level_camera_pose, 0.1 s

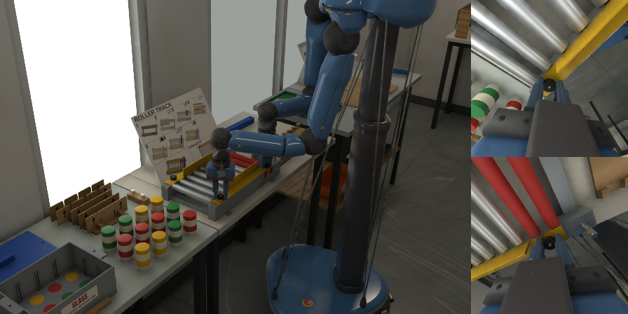R 133 1001 1839, 0 100 0, 80 0 60, 24. L -37 1001 1599, 0 100 0, 99 0 -11, 25. Base. Camera 1081, 1 47 88, 100 -2 0
R533750710500600500580500560024 L491750650500600500599500489025 B500500500

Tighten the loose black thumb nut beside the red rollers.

R533750709500600500581500559039 L491750650499600500599501488040
